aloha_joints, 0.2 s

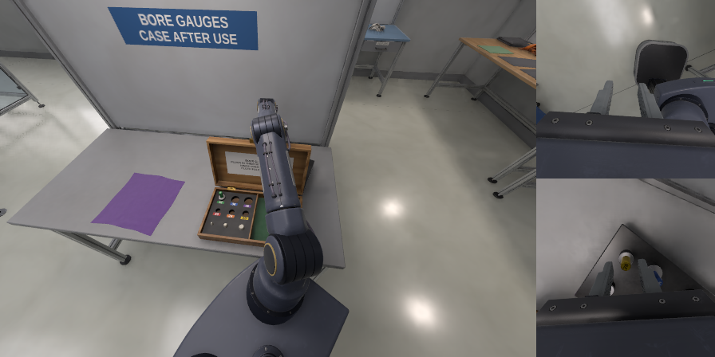R joints 33 59 -31 38 16 64 -17, 526 -655 127, 13 -8 -99, -55 -84 0, 36. L joints 0 -22 -14 116 -25 81 -10, 240 362 353, 0 0 -100, -1 -100 0, 36. Torso joints 581. Base. Head -51 51. Camera 20 -60 789, 39 -48 -78, -78 -63 0
[0.004, -0.376, -0.244, 2.032, -0.434, 1.405, -0.183, 0.33, 0.580, 1.026, -0.541, 0.655, 0.279, 1.119, -0.301, 0.33, 0.581, 0.000, 0.000, 0.000, -0.889, 0.896]

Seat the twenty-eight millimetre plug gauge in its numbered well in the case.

[0.004, -0.377, -0.244, 2.032, -0.434, 1.406, -0.183, 0.33, 0.593, 1.059, -0.534, 0.652, 0.285, 1.085, -0.305, 0.33, 0.581, 0.000, 0.000, 0.000, -0.888, 0.896]
